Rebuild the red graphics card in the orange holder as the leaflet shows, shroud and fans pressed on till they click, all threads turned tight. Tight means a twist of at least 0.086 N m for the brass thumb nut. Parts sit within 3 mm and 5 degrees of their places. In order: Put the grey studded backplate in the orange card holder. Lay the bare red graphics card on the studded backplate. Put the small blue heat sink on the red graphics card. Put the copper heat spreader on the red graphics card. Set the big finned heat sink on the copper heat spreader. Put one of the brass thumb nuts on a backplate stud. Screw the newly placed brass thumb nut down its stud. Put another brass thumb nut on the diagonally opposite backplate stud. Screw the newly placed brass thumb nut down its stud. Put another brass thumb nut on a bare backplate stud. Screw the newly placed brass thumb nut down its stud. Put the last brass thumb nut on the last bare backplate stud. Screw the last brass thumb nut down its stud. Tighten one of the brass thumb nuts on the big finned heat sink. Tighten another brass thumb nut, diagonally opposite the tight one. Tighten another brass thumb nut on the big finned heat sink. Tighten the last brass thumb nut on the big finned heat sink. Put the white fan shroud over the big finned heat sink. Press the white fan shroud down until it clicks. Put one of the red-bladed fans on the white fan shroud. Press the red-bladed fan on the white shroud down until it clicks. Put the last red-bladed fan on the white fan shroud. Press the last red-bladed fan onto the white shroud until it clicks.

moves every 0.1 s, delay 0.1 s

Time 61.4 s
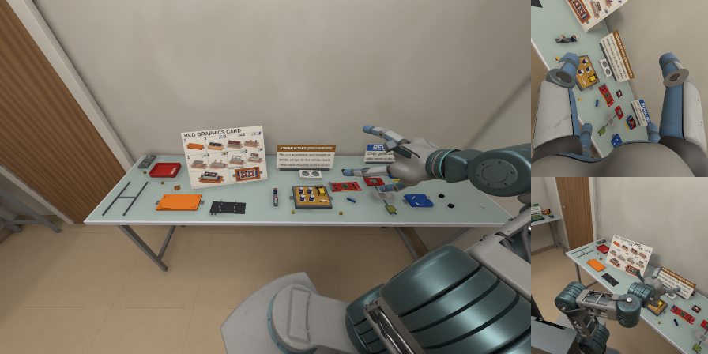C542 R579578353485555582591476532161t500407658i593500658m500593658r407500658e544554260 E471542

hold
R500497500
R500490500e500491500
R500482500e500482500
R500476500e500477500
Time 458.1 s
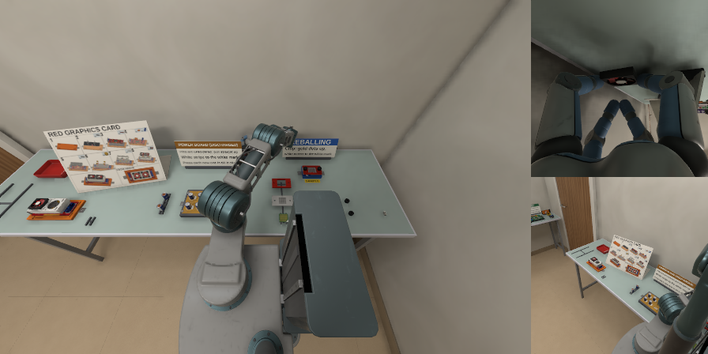C552 R462677439426562526435444448041t500453659i551500658m500512658r487500658e501603370 E410552

Ri494500500
Ri493500500
hold
hold
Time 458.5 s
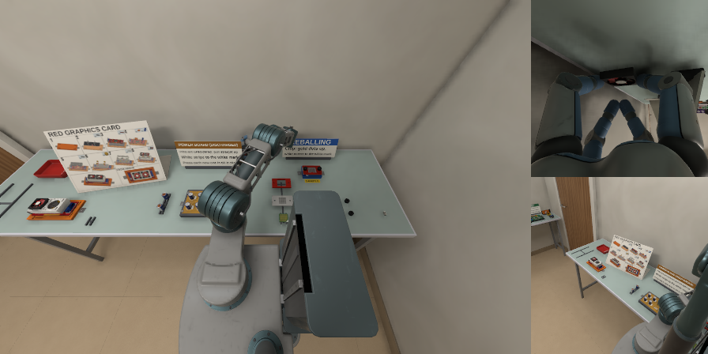C552 R462677439426561527435444448041t500453659i550500659m500512658r487500658e501603370 E410552

hold
R506500498
R513500495
R519500493
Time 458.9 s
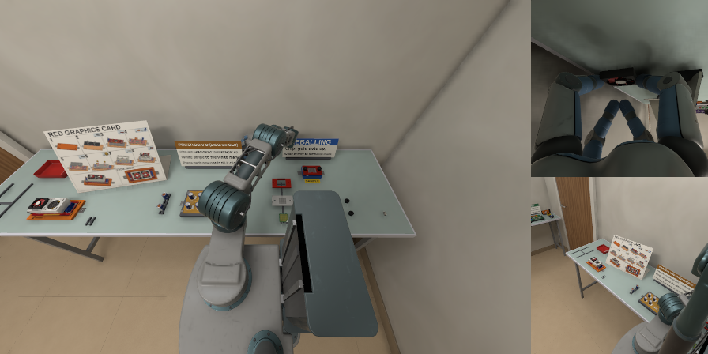C552 R464677439426562527435444448041t500452659i549500659m500512658r487500658e502603369 E410552

R520500492
R520500491
R520500490
R520500487
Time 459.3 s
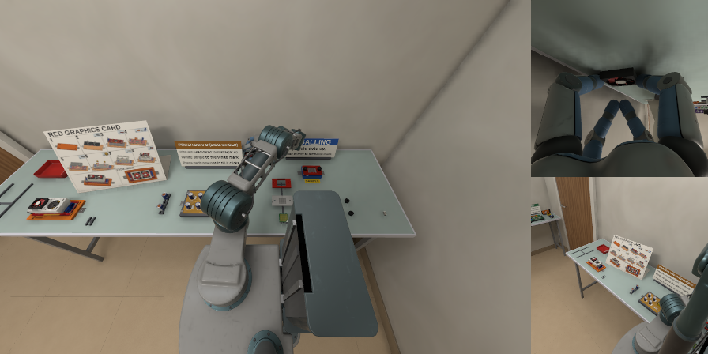C552 R472677436426561527435444448041t500452659i549500659m500512658r487500658e507603367 E410552

R519500485
R518499482
R517499479
R515500477
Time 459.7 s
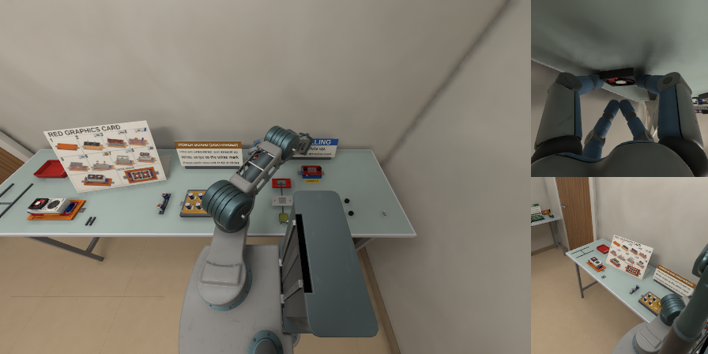C552 R480677429426561527435444448041t500452659i549500659m500512658r487500658e512601364 E410552

R514500476
R514500475
R513500476
R510500480
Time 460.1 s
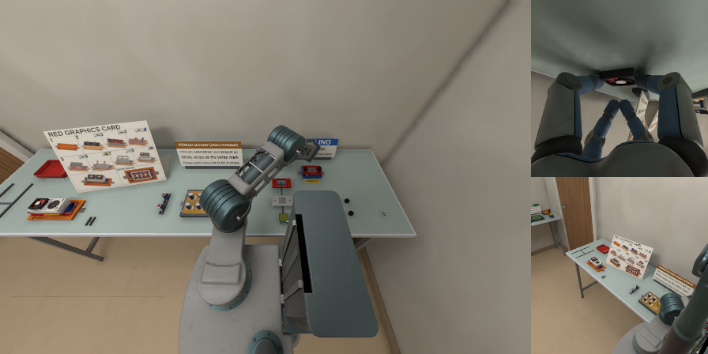C552 R486677419426561527435444448041t500452659i549500659m500512658r487500658e515597358 E410552

R508500485
R504500492
R502500497
hold
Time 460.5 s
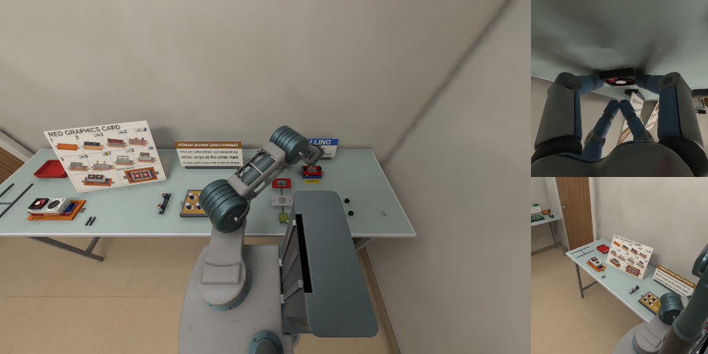C552 R489677414426561527435444448041t500452659i549500659m500512658r487500658e516595354 E410552

R500500500
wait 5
Rt500482499i511500500m500505500r495500500
Rt500481499i513500500
Rt500480499i513500500m500505500r487500505
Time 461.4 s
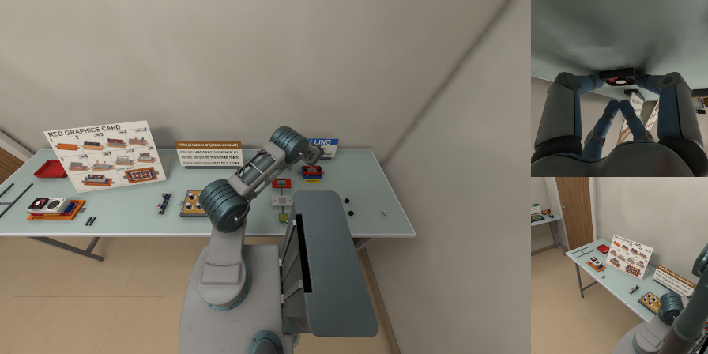C552 R489677414426561527435444448045t500449659i550500659m500513658r487500658e516595354 E410552

Rt500478498i512500500m500505500r487500504
Rt500477498m500505500r487500504
Rt500478498m500505500r486500503
Ri505500500m500505499r486500503
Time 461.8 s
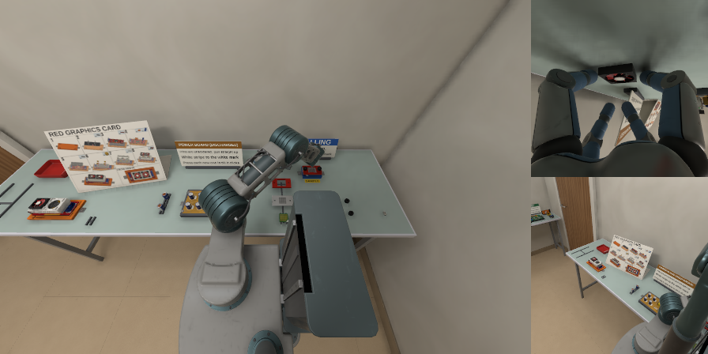C552 R489675414426561527436445447062t500439658i558500659m500519658r473500662e516594355 E410552

Rt500483499i502500500m500505499r486500502
Rt500485500i498500500m500505499r486500502
Rt500487500i495500500m500505499r486500501
Rt500489501i492500500m500506500r486500501
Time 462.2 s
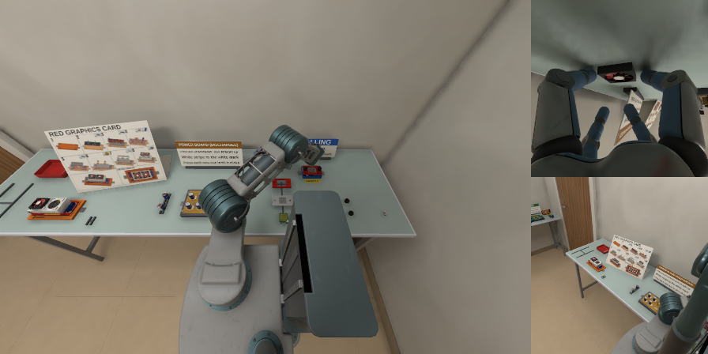C552 R489675414426561527436445447069t500438658i559500659m500525657r457500665e516594355 E410552

Ri496500500m500507500r486500500
Rt500488500i499500500m500508501r486500499
R501500501t500506498i560500487m500510501r431500472
R501492501497501499500i571500479
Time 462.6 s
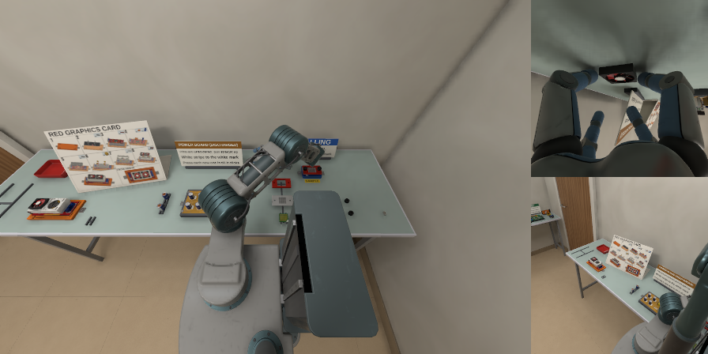C552 R489675414426562527435445447074t500440660i554500659m500532657r441500665e516594355 E410552

R501487500492503493500t500506498
R501489497485508483500t500511499m500503500
R500493498480512474500t500512500r494500495
R498495499477515467500t500512500
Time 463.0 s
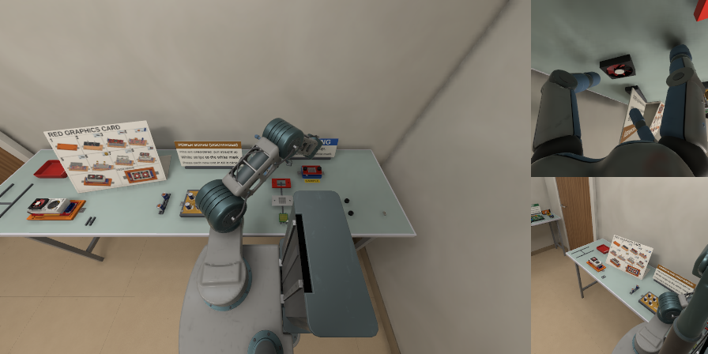C552 R490671414435572524426447457074t500447658i615500646m500540658r378500639e508585353 E410552

R499499499478517465500t500502499i502500498m500494498r500500501
R500502499481518466500t500509497i498500502m500481494r505500505
R500504499486516471500t500504499i500500499m500495499r501500501
R499503500491511478500t500511498i497500503m500491497r502500502
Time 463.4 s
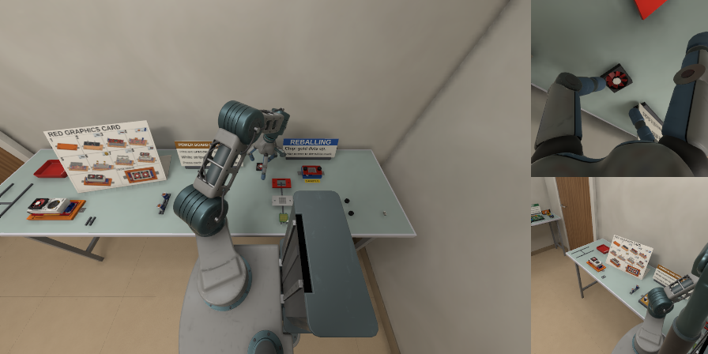C552 R491672413478597508403478489058t500457657i623500639m500534656r377500639e479572352 E410552

R500502499494506486500t500498502i502500498m500511503r497500498
R500501499497503493500
Ri502500498
Rm500505501
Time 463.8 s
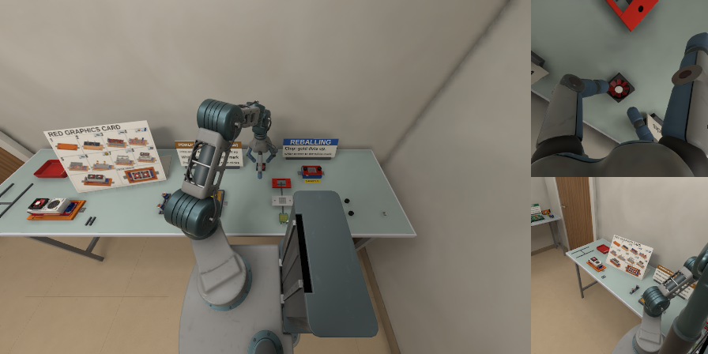C552 R492673412499600500400499501056t500461657i623500639m500535656r377500639e468572354 E410552

hold
hold
hold
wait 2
R501506500
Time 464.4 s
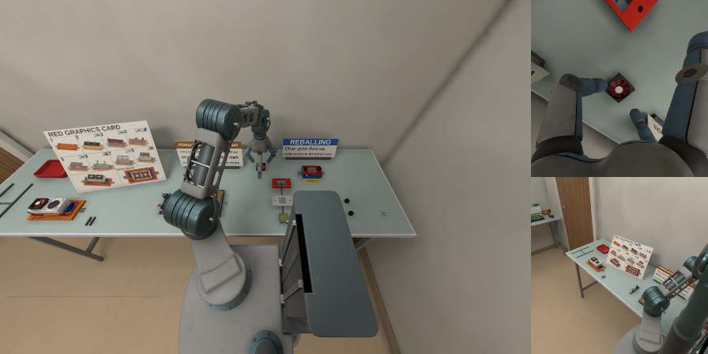C552 R492673412500600500400500502062t500459658i624500638m500540657r376500638e467572354 E410552

R501513500500502500500
R501519500
R501521500500502499500
R501518500
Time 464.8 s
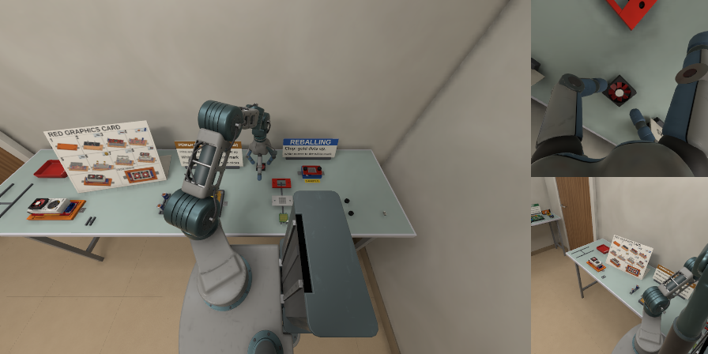C552 R492678412500600500400500503062t500459658i624500638m500540657r376500638e468574356 E410552

R500513500
R500506500
hold
R500500500
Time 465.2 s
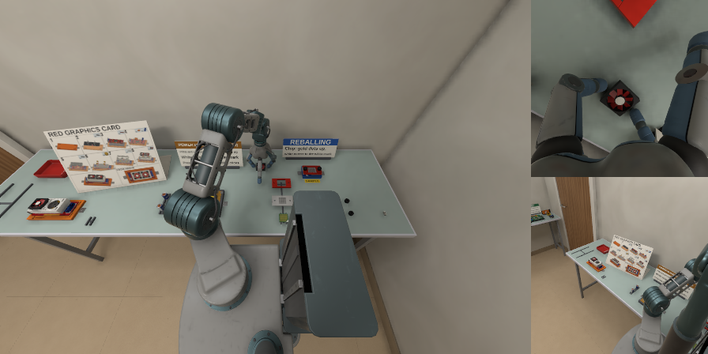C552 R492683412500600500400500504062t500459658i624500638m500540657r376500638e469577358 E410552

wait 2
Rt500512500m500489500
Rt500503499i499500501m500497499
Rt500507498i496500504m500491498r502500502
Rt500505500i501500500m500496500r500500499
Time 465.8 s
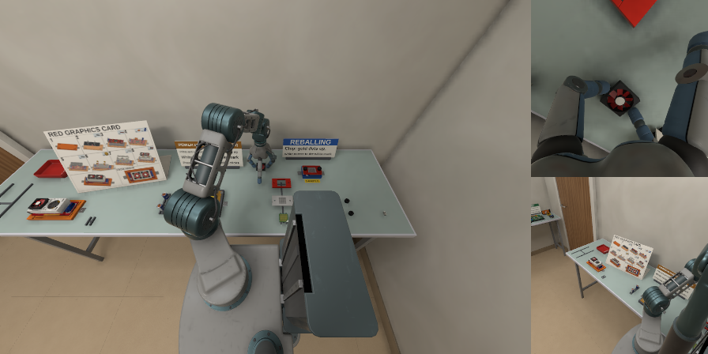C552 R492683412500600500400500504050t500466658i624500638m500535657r376500638e469577358 E410552

Rt500504501m500497501
Rt500499500i502500498m500499500r499500499
Rt500503498i498500501m500492497r502500502
Rt500507496i494500505m500486494r507500506
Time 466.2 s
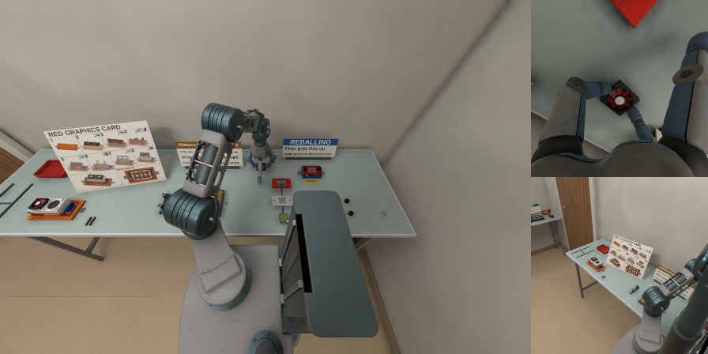C552 R492683412500600500400500504048t500467658i624500638m500534658r376500638e469577358 E410552

Rt500508497i493500506
Rt500510497i493500505m500486495r507500506
Ri493500505r507500505
Ri493500505r507500505
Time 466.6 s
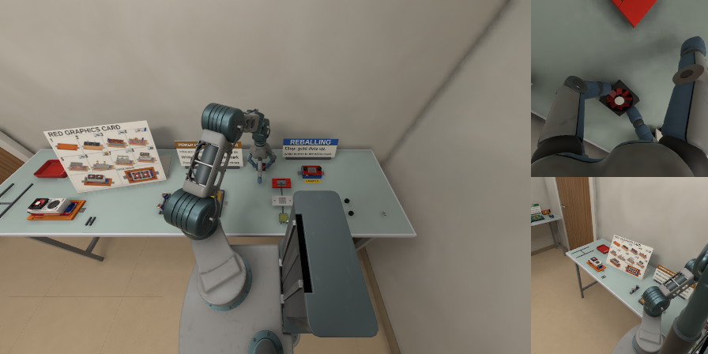C552 R492683412500600500400500504045t500468657i617500644m500532656r382500644e469577358 E410552

Rt500509497i493500505r507500505
R500499500i493500505r507500505
R500491500i493500504r507500505
R499482499i493500504r505500503
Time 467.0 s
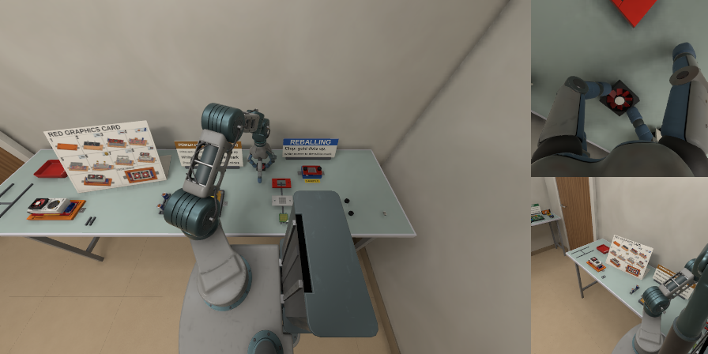C552 R492683412500600500400500504045t500468657i609500650m500532657r391500650e469577358 E410552

R496474494i492500504r501500500
R490471486i493500504r498500499
R481473474r501500500
R472477462r503500502
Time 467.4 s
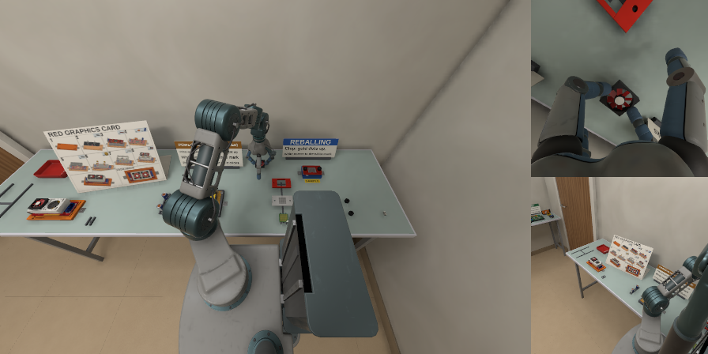C552 R490674410500600500400500504045t500468657i600500654m500532657r394500652e466571353 E410552

R468479456r501500501
R467480455i499500500r502500501
R467481456r500500499
R467480456r498500499
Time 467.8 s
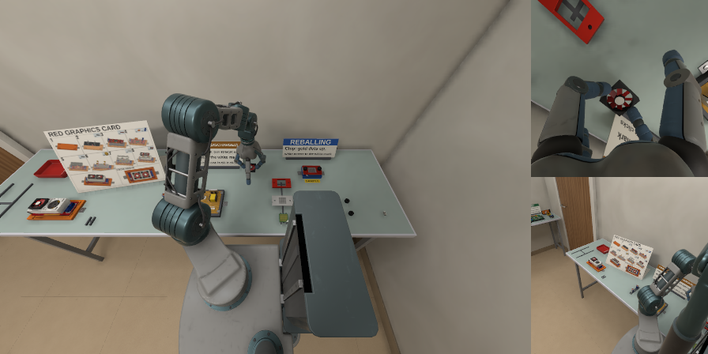C552 R478665393501600501400501504045t500468657i598500656m500532657r395500653e455560337 E410552

R467480455r501500500
R468480455r503500502
R469481458r501500500
R472483461r502500501
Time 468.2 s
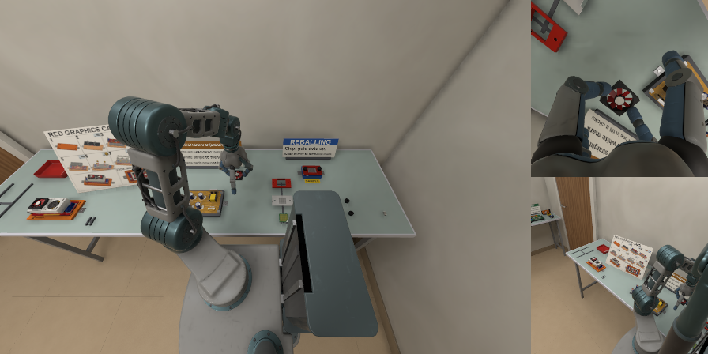C552 R464656375501600501400501504045t500468657i597500656m500532657r397500653e443552317 E410552

R478487470
R486491480r503500501
R493496491
hold
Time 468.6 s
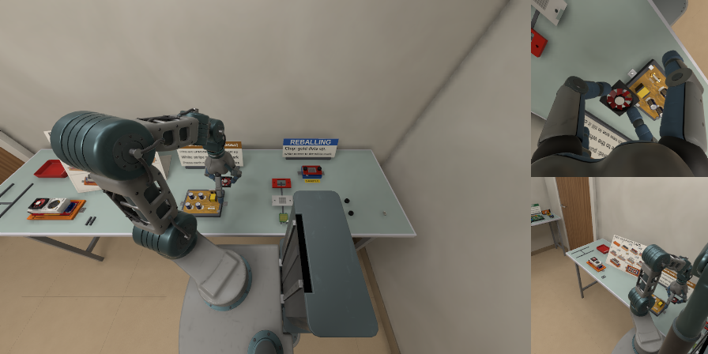C552 R455651362501600501400501504045t500468657i597500656m500532657r399500654e436549302 E410552

Rr503500501
hold
hold
B502500500
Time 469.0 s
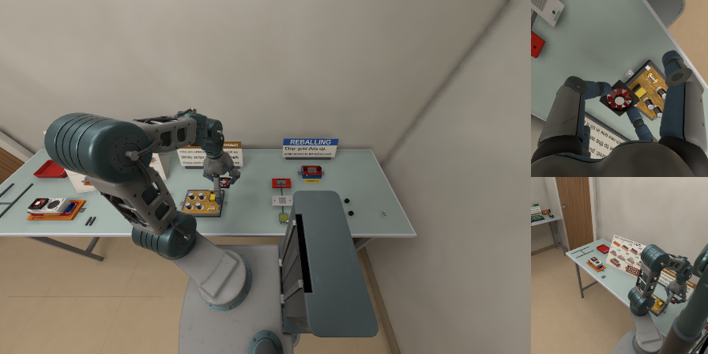C552 R455650361500600500400500504045t500468657i597500656m500532657r402500655e436549301 E410552

B508500500
B517500500
B526500500
B535500500
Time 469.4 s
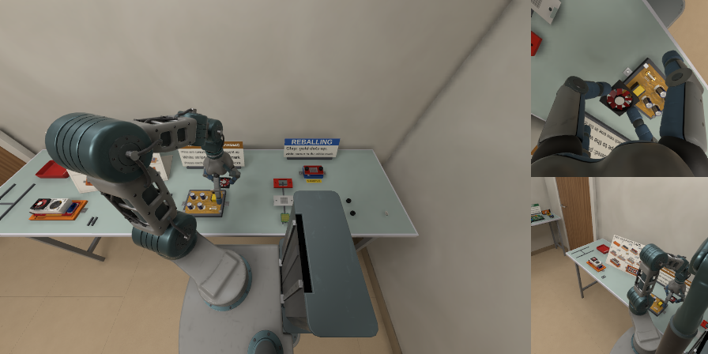C552 R454650361500600500400500504045t500468657i597500656m500532657r402500655e435549302 E410552

B543500500
B550500500
B555500500
B560500500
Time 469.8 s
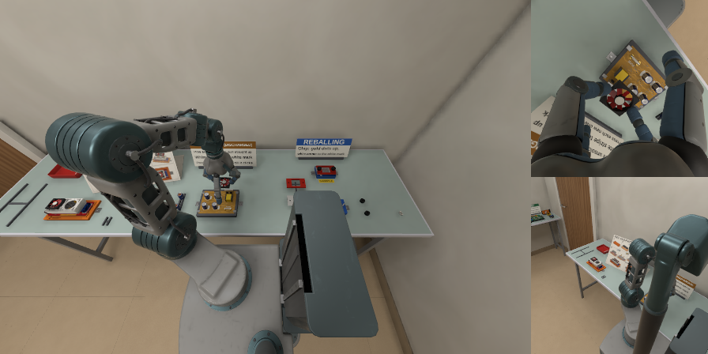C552 R454650361500600500400500504045t500468657i597500656m500532657r402500655e435549302 E410552

B565500500
B568500499
B569500499
B569500500
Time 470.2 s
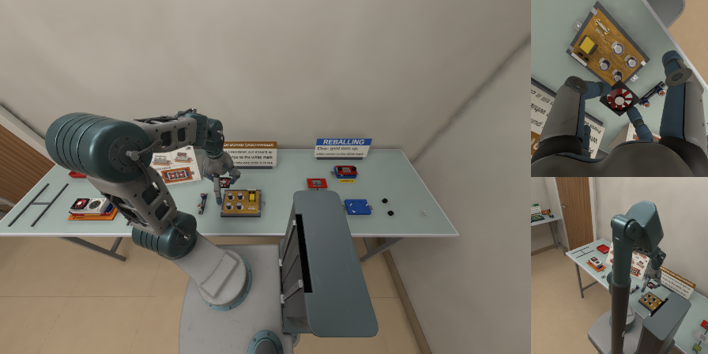C552 R455650361500600500400500504045t500468657i597500656m500532657r402500655e436549302 E410552

B569500500
B567500500
B563500500
B558500500
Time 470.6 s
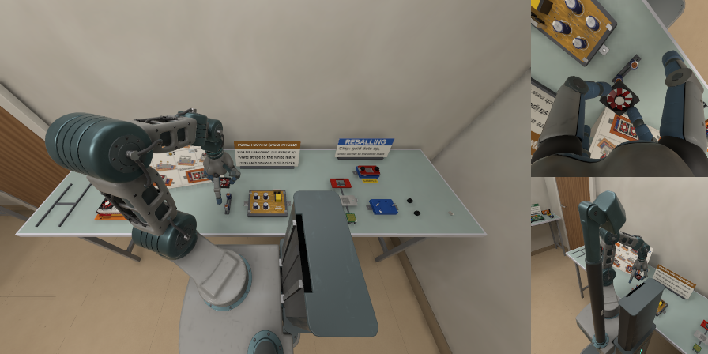C552 R455650361501600500400501504045t500468657i597500656m500532657r402500655e436549302 E410552

B553500500
B547500499
B539500499
B531500500
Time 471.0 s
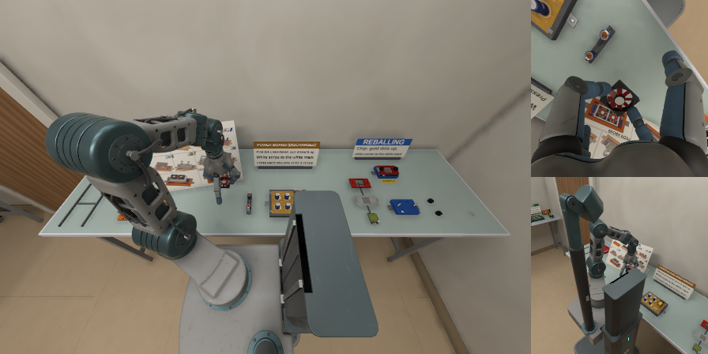C552 R455651361501600500400501504045t500468657i597500656m500532657r402500655e436549302 E410552

B523500500
B514500500
hold
hold
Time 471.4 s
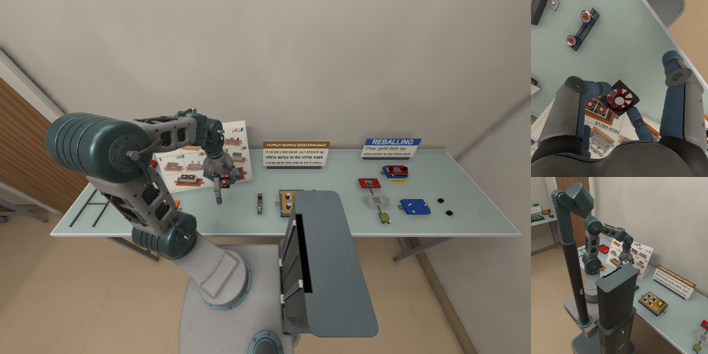C552 R455651361501600500400501504045t500468657i597500656m500532657r402500655e436549302 E410552

hold
hold
hold
hold
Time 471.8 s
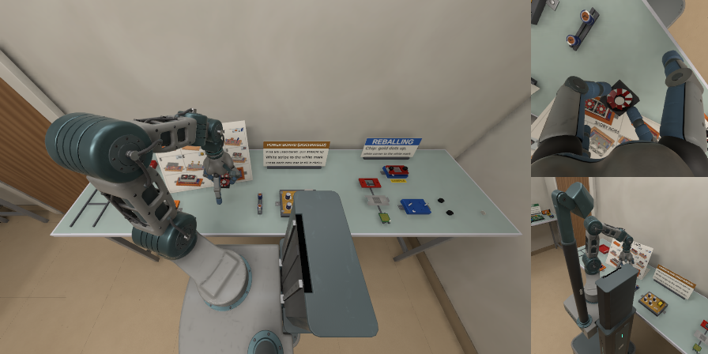C552 R455650361500600500400500504045t500468657i597500656m500532657r402500655e436549302 E410552

R493501498500495500500
R483503497500490500500
R471505494500483500500
R461507492500477500500
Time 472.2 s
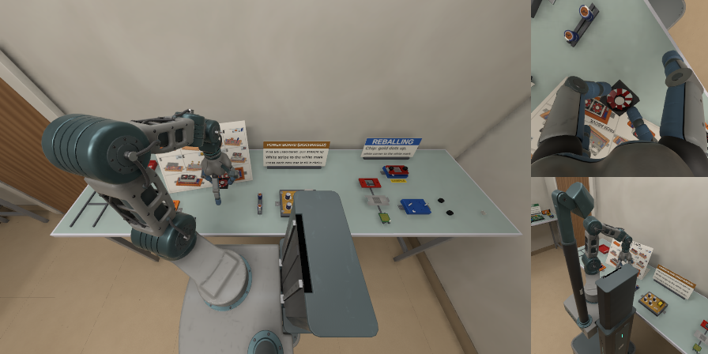C552 R451651360500600500400500497045t500468657i597500656m500532657r402500655e435549301 E410552

R454508491500473500500
R451508491500471500500
R451508490500470501500
R451509490500470501500
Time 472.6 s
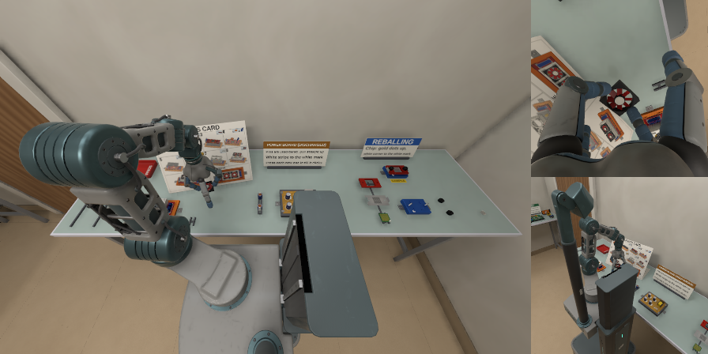C552 R434654357501600500408501461045t500468657i597500656m500532657r402500655e431549297 E410552

R451509490500470500500
R451508490500470500500
R451508490500471501500
R451508490500471501500
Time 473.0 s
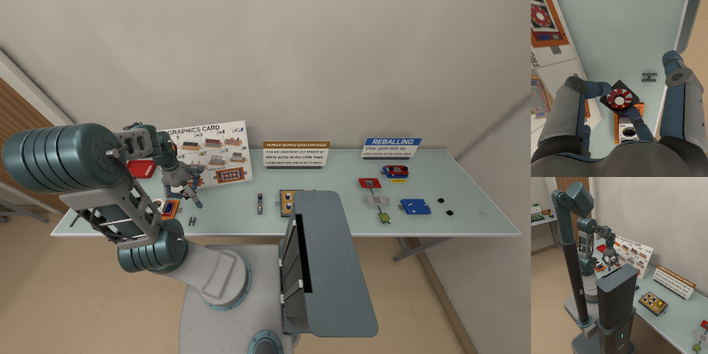C552 R413658353501600500433501426045t500468657i597500656m500532657r402500655e426550297 E410552

R451509491500471501500
R451508491501471501500
R454508491501472501500
R459507491500475500500
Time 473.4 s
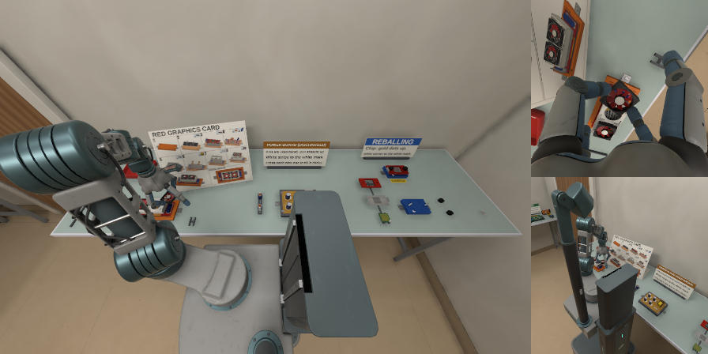C552 R392662349500600500470500405045t500468657i597500656m500532657r403500655e419551299 E410552

R469505494500481500500
R480503497500488501500
R490501498500494501500
hold
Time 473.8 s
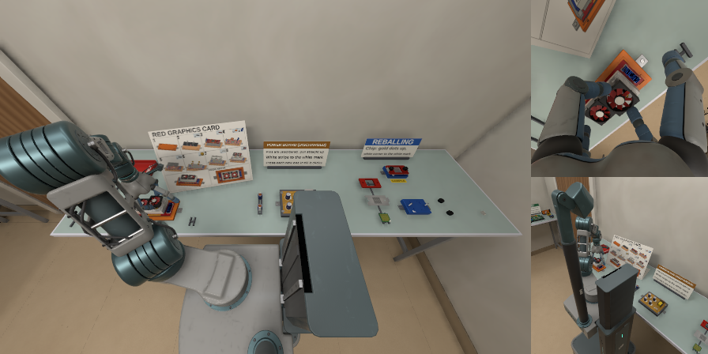C552 R379664346501600500498500400045t500468657i597500656m500532657r402500655e413554301 E410552

hold
R501500500
hold
hold
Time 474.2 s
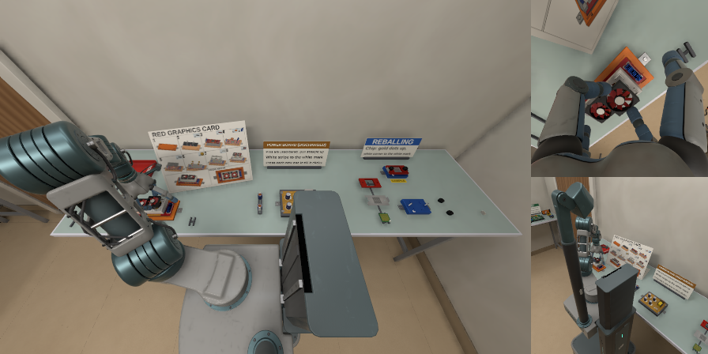C552 R378664346500600500500500400045t500468657i597500656m500532657r403500655e412554301 E410552

hold
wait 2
R500505500
R500509500
R500510500
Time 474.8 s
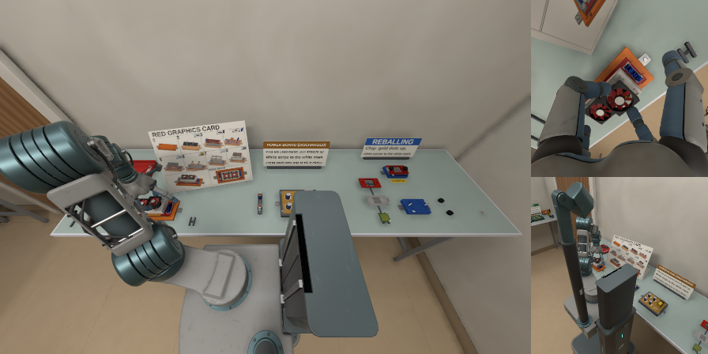C552 R378665346500600500500500400045t500468657i597500656m500532657r403500655e412554302 E410552

R500508500
R500507500
R500505500
hold
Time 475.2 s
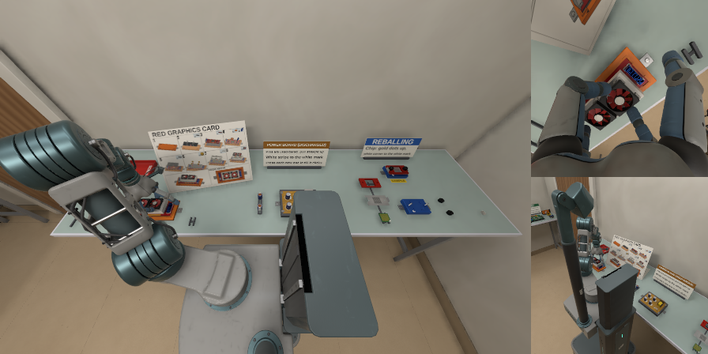C552 R378669346500600500500500400045t500468657i597500656m500532657r403500655e411555303 E410552

R500501500
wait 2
Rt500506498m500489496
Rt500502499m500496499
Rt500499500m500501500
Rt500497500m500503500
Rt500495500m500505500
Rt500493500i513500493m500507500r488500494
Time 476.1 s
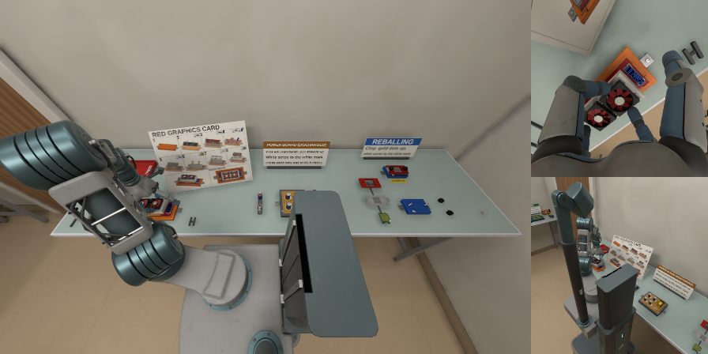C552 R378669346500600500500500400050t500466657i597500656m500534657r403500655e410555304 E410552

Ri515500492r482500490
Ri519500488r485500491
Rt500499501i516500489m500501501r486500490
Ri512500491r489500491
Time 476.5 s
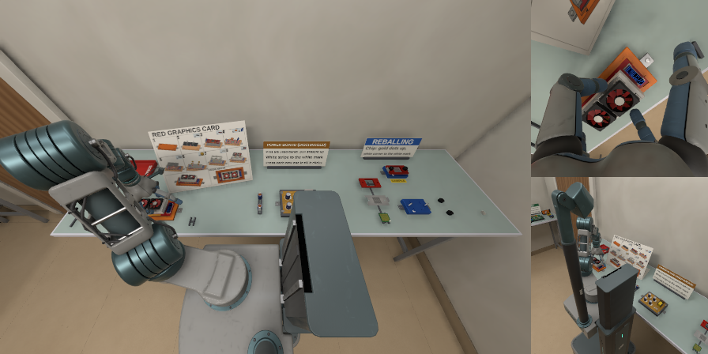C552 R378669346500600500500500400062t500460657i614500647m500540657r387500647e410555304 E410552

R500499500i507500494r491500493
R500495500i504500497
R500491500
R500490500r499500499
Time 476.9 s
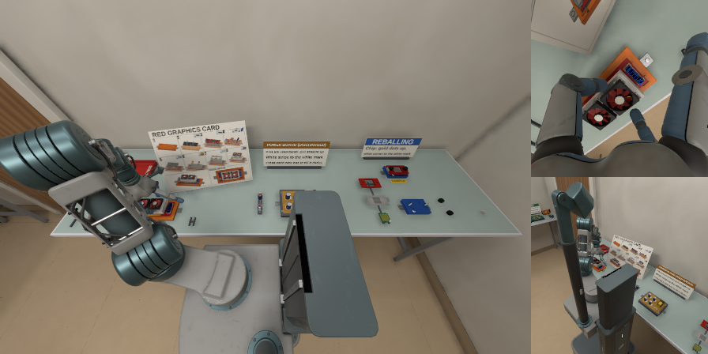C552 R378668346500600500500500400062t500459658i623500639m500540658r377500639e411555303 E410552

R500491500i501500499
hold
R500498500
hold
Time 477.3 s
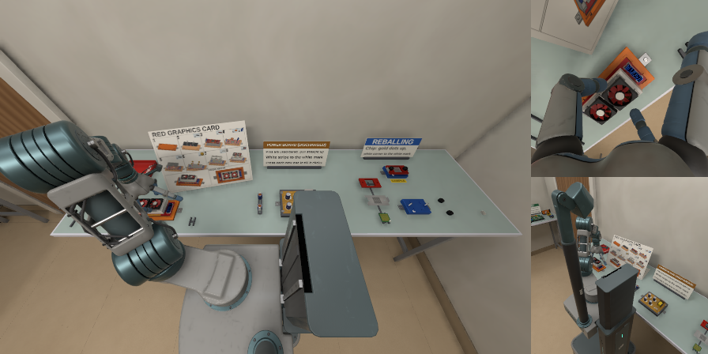C552 R378665346500600500500500400062t500459658i624500638m500540658r376500638e412554302 E410552

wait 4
Rt500503502m500497501
hold
Rt500504502
Rt500506500m500497501
Rt500507499
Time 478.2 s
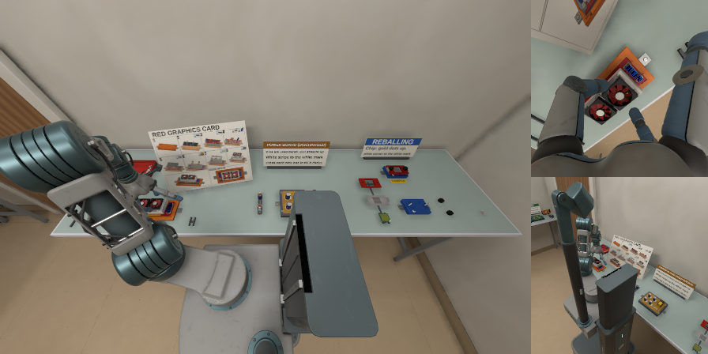C552 R378665346500600500500500400057t500462660i624500638m500538659r376500638e412554302 E410552

Rt500508499m500497501
Rt500507499m500497500
Rt500507499m500496500
Rt500507499m500495500
